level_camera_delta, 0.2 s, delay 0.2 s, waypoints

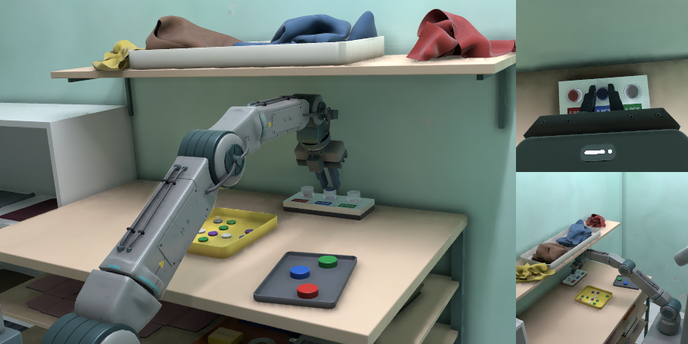R 151 386 1415, 25 87 42, 85 0 -52, 22. Base. Camera 451, -2 24 97, 100 6 0

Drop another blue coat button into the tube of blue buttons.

R500500499500501500506 B500500500
